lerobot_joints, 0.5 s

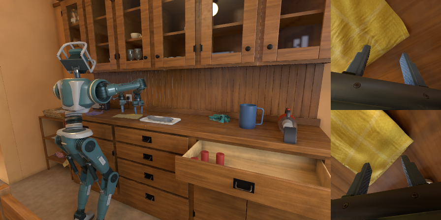R joints 98 28 -112 80 -79 73 -18, 537 -155 229, 0 0 -100, 92 -40 0, 56. L joints 88 16 -96 68 91 -83 7, 551 71 229, -1 0 -100, 71 71 -1, 56. Torso joints 437. Base. Camera -845 -1265 599, 85 49 -20, 50 -87 -3
{"right_j1.pos": 98.1, "right_j2.pos": 28.1, "right_j3.pos": -112.5, "right_j4.pos": 79.6, "right_j5.pos": -79.2, "right_j6.pos": 73.0, "right_j7.pos": -17.7, "right_grip.pos": 51, "left_j1.pos": 87.6, "left_j2.pos": 15.8, "left_j3.pos": -95.9, "left_j4.pos": 67.7, "left_j5.pos": 90.8, "left_j6.pos": -83.1, "left_j7.pos": 7.1, "left_grip.pos": 51, "t1.pos": 437.5, "forward.pos": 0.0, "left.pos": 0.0, "turn_left.pos": 0.0}

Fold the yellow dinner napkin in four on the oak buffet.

{"right_j1.pos": 99.5, "right_j2.pos": 30.6, "right_j3.pos": -112.8, "right_j4.pos": 85.2, "right_j5.pos": -79.6, "right_j6.pos": 73.2, "right_j7.pos": -36.7, "right_grip.pos": 51, "left_j1.pos": 88.2, "left_j2.pos": 15.0, "left_j3.pos": -96.2, "left_j4.pos": 65.5, "left_j5.pos": 91.6, "left_j6.pos": -83.2, "left_j7.pos": -16.4, "left_grip.pos": 51, "t1.pos": 437.5, "forward.pos": 0.0, "left.pos": -0.1, "turn_left.pos": 0.0}
